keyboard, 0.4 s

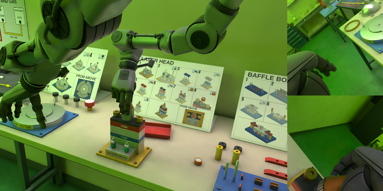R -43 399 861, -2 100 1, -15 0 -99, 38, tips 17 20 125, 23 74 126, 5 72 125, -12 43 56, -28 40 51. L -330 374 696, 0 100 0, 90 0 -43, 96, tips 15 12 123, 26 -105 124, 5 -106 125, -16 -106 122, -40 -102 103. Base. Camera 578, 1 38 93, 100 -4 0

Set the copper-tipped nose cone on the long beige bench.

R> r4 q24 x15
